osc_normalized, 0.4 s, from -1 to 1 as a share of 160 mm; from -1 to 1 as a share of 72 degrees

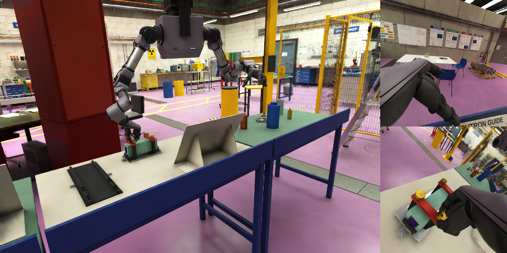R 241 -418 130, 0 -1 -100, -50 86 -1, 16, tips 15 31 124, 22 65 125, 5 60 125, -12 43 56, -28 40 50. L 459 262 427, 40 -63 -66, -92 -32 -24, 96, tips 15 12 123, 26 -105 124, 5 -106 125, -16 -106 122, -40 -102 103. Base. Camera 1544 -568 569, -89 35 -28, 38 92 -4

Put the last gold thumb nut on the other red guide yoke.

[0.002, -0.003, -0.005, 0.000, -0.001, -0.083, 0.97, 0.000, 0.000, 0.000, 0.000, 0.000, 0.000, 0.000, 0.000, 0.000, 0.000, 0.000, 0.000, 0.000, 0.000, 0.000, 0.000, 0.000, 0.000, 0.000, 0.000, 0.000, -1.00, 0.000, 0.000, 0.000, 0.000, 0.000, 0.000, 0.000, 0.000, 0.000, 0.000, 0.000, 0.000, 0.000, 0.000, 0.000, 0.000, 0.000, 0.000]
